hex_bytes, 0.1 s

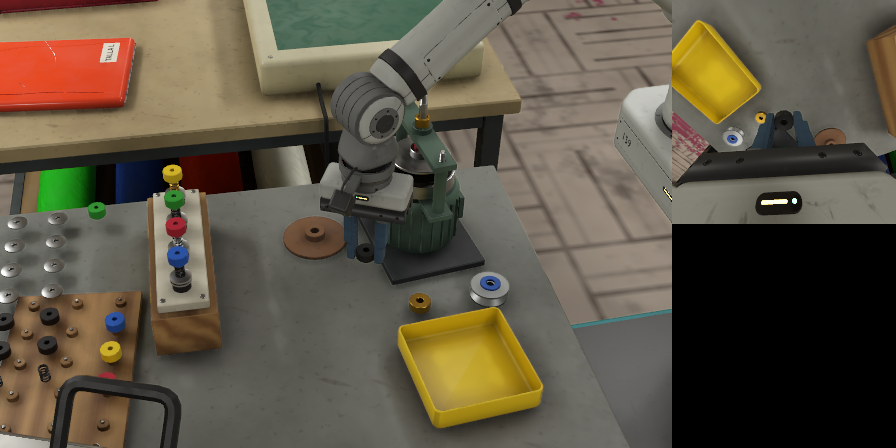R 37 875 999, 1 100 0, -96 1 28, 26. Base. Camera 1020, 0 64 77, 100 0 0

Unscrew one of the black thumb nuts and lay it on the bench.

84380992F8097EEA39FFF800800800
